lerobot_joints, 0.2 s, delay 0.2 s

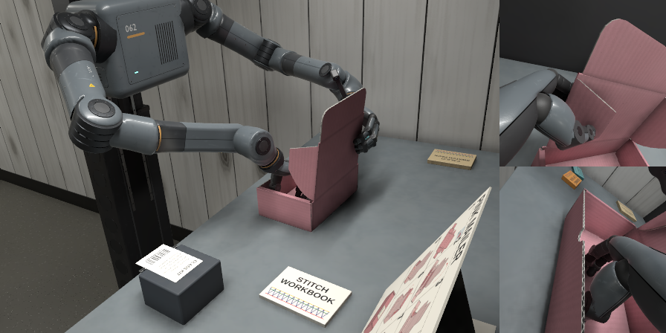R joints 52 40 -80 97 55 -35 6, 514 30 19, 1 0 -100, 38 93 1, 55, tips 16 9 124, 27 79 125, 6 82 124, -16 84 121. L joints 25 49 -30 93 97 -32 26, 637 137 163, -3 -88 -47, -100 3 0, 21, tips 17 -27 123, 25 -64 124, 6 -64 124, -14 -62 121. Torso joints 693. Base. Camera 1089 -874 627, -55 71 -43, 81 58 -8
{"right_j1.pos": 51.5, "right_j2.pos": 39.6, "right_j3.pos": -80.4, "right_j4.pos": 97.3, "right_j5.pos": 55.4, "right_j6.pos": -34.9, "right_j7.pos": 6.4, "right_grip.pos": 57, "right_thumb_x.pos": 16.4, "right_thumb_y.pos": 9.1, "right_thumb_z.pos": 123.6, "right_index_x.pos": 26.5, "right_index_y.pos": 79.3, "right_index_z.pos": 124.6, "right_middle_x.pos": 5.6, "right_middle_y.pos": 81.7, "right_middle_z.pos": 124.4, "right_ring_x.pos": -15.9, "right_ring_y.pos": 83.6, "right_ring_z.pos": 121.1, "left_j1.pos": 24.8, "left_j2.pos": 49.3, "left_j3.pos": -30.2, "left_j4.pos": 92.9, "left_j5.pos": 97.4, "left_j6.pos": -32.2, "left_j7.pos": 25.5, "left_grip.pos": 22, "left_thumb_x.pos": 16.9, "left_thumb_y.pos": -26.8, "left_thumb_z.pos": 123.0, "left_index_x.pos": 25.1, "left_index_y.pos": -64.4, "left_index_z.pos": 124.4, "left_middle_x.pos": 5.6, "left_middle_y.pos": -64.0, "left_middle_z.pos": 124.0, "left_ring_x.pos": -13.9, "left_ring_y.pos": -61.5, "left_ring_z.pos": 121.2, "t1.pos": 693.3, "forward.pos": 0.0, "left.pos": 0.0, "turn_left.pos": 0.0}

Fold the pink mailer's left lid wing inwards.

{"right_j1.pos": 50.6, "right_j2.pos": 38.8, "right_j3.pos": -81.1, "right_j4.pos": 95.4, "right_j5.pos": 55.4, "right_j6.pos": -33.3, "right_j7.pos": 5.4, "right_grip.pos": 57, "right_thumb_x.pos": 16.4, "right_thumb_y.pos": 11.2, "right_thumb_z.pos": 123.9, "right_index_x.pos": 26.5, "right_index_y.pos": 81.8, "right_index_z.pos": 124.3, "right_middle_x.pos": 5.6, "right_middle_y.pos": 82.8, "right_middle_z.pos": 124.5, "right_ring_x.pos": -15.9, "right_ring_y.pos": 83.0, "right_ring_z.pos": 121.1, "left_j1.pos": 24.4, "left_j2.pos": 49.4, "left_j3.pos": -29.0, "left_j4.pos": 92.0, "left_j5.pos": 98.9, "left_j6.pos": -33.4, "left_j7.pos": 23.8, "left_grip.pos": 0, "left_thumb_x.pos": 17.9, "left_thumb_y.pos": -34.9, "left_thumb_z.pos": 122.0, "left_index_x.pos": 25.0, "left_index_y.pos": -58.1, "left_index_z.pos": 123.2, "left_middle_x.pos": 5.6, "left_middle_y.pos": -61.1, "left_middle_z.pos": 124.0, "left_ring_x.pos": -13.9, "left_ring_y.pos": -58.7, "left_ring_z.pos": 121.2, "t1.pos": 692.3, "forward.pos": 0.0, "left.pos": 0.0, "turn_left.pos": 0.0}
